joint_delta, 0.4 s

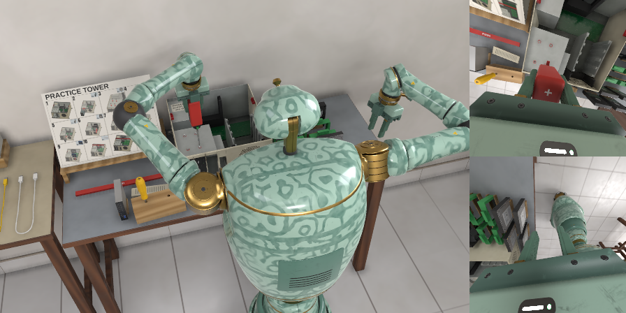R joints 72 92 -53 123 -111 118 64, 323 -388 1081, -6 20 -98, -94 -33 -1, 38. L joints 125 37 -110 91 132 -97 85, 549 209 1138, 21 2 -98, 9 -100 0, 42. Torso joints 345. Base. Camera -829 280 2238, 70 -10 -70, -20 -98 -6

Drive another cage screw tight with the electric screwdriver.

R500500500500500499500500 L475473519421506488428490
